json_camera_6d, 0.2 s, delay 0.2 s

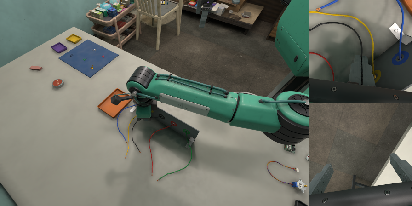R 206 -386 703, 2 56 83, -3 83 -56, 110. L -35 57 626, 1 56 83, 0 -83 56, 1. Camera 589, -1 -57 -82
{"right": {"position": [0.206, -0.386, 0.703], "rotation": [0.999, 0.014, -0.029, -0.028, 0.825, -0.564], "gripper": 0.110}, "left": {"position": [-0.035, 0.057, 0.626], "rotation": [-1.000, 0.002, 0.007, 0.003, -0.828, 0.561], "gripper": 0.001}}

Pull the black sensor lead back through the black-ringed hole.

{"right": {"position": [0.206, -0.386, 0.703], "rotation": [0.999, 0.014, -0.028, -0.028, 0.825, -0.564], "gripper": 0.110}, "left": {"position": [-0.035, 0.057, 0.625], "rotation": [-1.000, 0.001, 0.007, 0.003, -0.828, 0.561], "gripper": 0.014}}
